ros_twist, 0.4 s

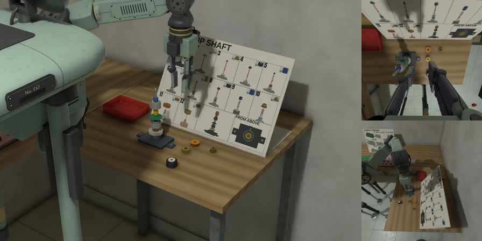R 622 -94 211, 1 -1 -100, 1 -100 1, 31. Base. Camera -683 -969 953, 73 49 -48, 56 -83 1

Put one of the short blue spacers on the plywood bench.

twist: {linear: {x: -0.046, y: 0.163, z: -0.041}, angular: {x: 0.00, y: 0.00, z: 0.00}}
gripper: {position: 0.031}
cmd_vel: {linear: {x: 0.000, y: 0.000}, angular: {z: 0.000}}
